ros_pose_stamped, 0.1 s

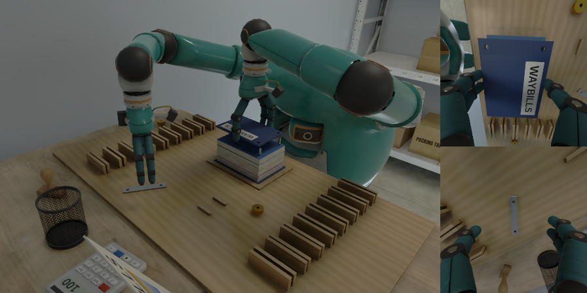R 595 -128 86, 0 0 -100, 49 87 0, 114, tips 0 -65 146, 12 65 147, -12 66 147. L 328 -28 126, -1 2 -100, 100 0 -1, 99, tips 0 59 146, 12 -58 147, -12 -57 147. Base. Camera 963 488 512, -62 -62 -48, -71 70 2
right_pose: {position: {x: 0.5955, y: -0.1281, z: 0.0861}, orientation: {x: 0.251, y: 0.968, z: 0.000, w: 0.001}}
right_gripper: {position: 0.1136}
right_thumb: {thumb_x: 0.0000, thumb_y: -0.0652, thumb_z: 0.1461}
right_index: {index_x: 0.0115, index_y: 0.0652, index_z: 0.1471}
right_middle: {middle_x: -0.0115, middle_y: 0.0659, middle_z: 0.1469}
left_pose: {position: {x: 0.3277, y: -0.0275, z: 0.1259}, orientation: {x: -0.708, y: -0.706, z: -0.003, w: 0.009}}
left_gripper: {position: 0.0993}
left_thumb: {thumb_x: 0.0000, thumb_y: 0.0588, thumb_z: 0.1461}
left_index: {index_x: 0.0115, index_y: -0.0577, index_z: 0.1471}
left_middle: {middle_x: -0.0115, middle_y: -0.0575, middle_z: 0.1472}
base: {forward: 0.0000, left: 0.0000, turn_left: 0.000}

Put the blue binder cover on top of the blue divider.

right_pose: {position: {x: 0.5955, y: -0.1281, z: 0.0731}, orientation: {x: 0.251, y: 0.968, z: 0.000, w: 0.001}}
right_gripper: {position: 0.0990}
right_thumb: {thumb_x: 0.0000, thumb_y: -0.0582, thumb_z: 0.1461}
right_index: {index_x: 0.0115, index_y: 0.0542, index_z: 0.1471}
right_middle: {middle_x: -0.0115, middle_y: 0.0549, middle_z: 0.1469}
left_pose: {position: {x: 0.3289, y: -0.0197, z: 0.1209}, orientation: {x: -0.709, y: -0.705, z: -0.008, w: 0.012}}
left_gripper: {position: 0.0847}
left_thumb: {thumb_x: 0.0000, thumb_y: 0.0379, thumb_z: 0.1465}
left_index: {index_x: 0.0115, index_y: -0.0411, index_z: 0.1481}
left_middle: {middle_x: -0.0115, middle_y: -0.0422, middle_z: 0.1480}
